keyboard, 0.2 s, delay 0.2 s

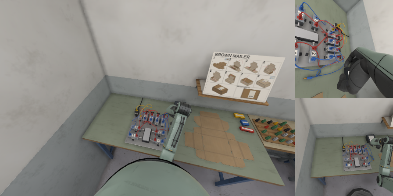R 213 707 464, 40 92 3, -52 20 83, 15, tips 22 32 129, 23 80 130, 8 52 89, -13 48 79. Base. Head 7 46. Camera 915, 0 72 70, 100 0 0

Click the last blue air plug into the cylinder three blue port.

> d12 f33 s20 k2 q5 j7
